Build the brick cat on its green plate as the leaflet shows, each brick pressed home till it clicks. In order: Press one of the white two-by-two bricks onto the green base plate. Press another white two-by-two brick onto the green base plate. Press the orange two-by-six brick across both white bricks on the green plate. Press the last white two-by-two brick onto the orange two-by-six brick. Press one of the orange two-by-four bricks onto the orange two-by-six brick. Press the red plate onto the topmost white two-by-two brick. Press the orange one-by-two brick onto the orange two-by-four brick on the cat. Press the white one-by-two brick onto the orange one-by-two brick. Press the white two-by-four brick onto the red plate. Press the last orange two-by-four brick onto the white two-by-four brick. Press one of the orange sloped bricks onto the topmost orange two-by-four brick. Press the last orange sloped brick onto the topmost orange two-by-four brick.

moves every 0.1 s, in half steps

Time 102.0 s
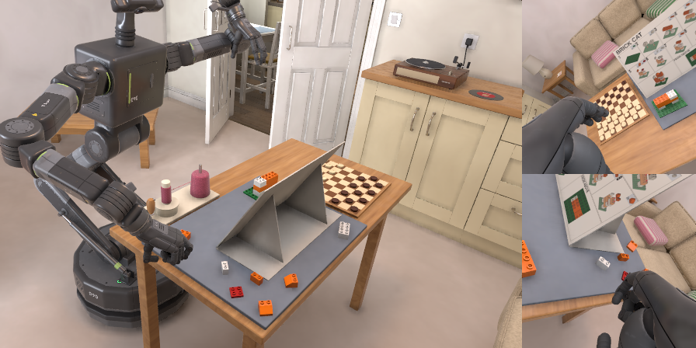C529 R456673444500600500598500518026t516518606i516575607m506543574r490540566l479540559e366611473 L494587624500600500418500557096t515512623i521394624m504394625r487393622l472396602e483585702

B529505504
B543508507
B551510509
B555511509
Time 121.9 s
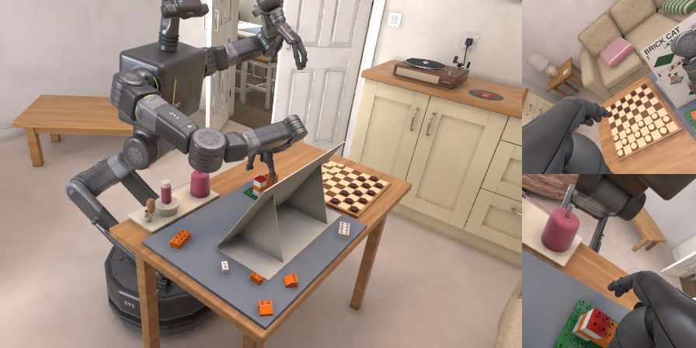C529 R514667556501600499428501570096t515488623i523605625m506605626r490541565l478540558e473620497 L531587620500600500416500554096t515512623i521394624m504394625r487393622l472396602e516585697

R488478484500504500500t500509502i500491501m500489500r500499501l501499502
R478460467500512500500t500514501i500489500
R459452440500522500500t500513500m500489499e448476433
R444456420500530500500t500510500i501492499m500489500e424478415 L496498497
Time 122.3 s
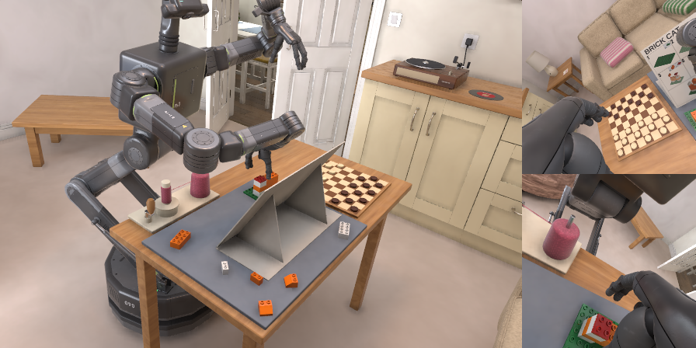C529 R511662551501600499434501575077t515501625i523593625m506593625r490540566l479539560e468618491 L531587620500600500416500554096t515512623i521394624m504394625r487393622l472396602e516585697

R436464405500534500500t500510500i500489500m500488500e403482409
R434472403502534500500t500513500i500487500m500488500e394488417
R434478403502536500500i500488500m500488500e389488427
R434480401500536502500t500510500i500488500m500488500e383486436
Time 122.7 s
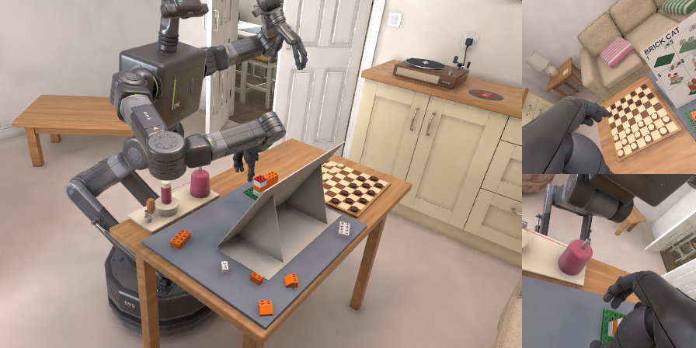C529 R498656532501600500453501588050t515514625i524579625m506578625r490540566l479539560e447614474 L531587620500600500416500554096t515512623i521394624m504394625r487393622l472396602e516585697

R439484399500536502500t500509500i500490500m500495500e380484446
R443486398500538500500t500508500i500495500m500495500e382480458
R447490394500538500500t500503500i500497500m500498500e387482469
R454492389500538500500i500499500m500499500e394480478
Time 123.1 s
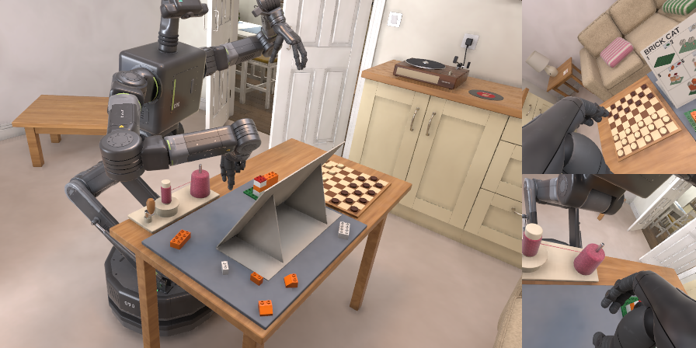C529 R487653512501600499477501597033t515523625i524570625m506570625r490540566l479539560e424611465 L531587620500600500416500554096t515512623i521394624m504394625r487393622l472396602e516585697

R460496388500538502500t500504499i500496500m500497499r500500499l500500499e407480486
R469500385500540502500t500502500i500499500m500499500r500500499l500499500
R479504384500540500500r499500500l500499500
R489508384500538500500m500501500r500500501l500500501
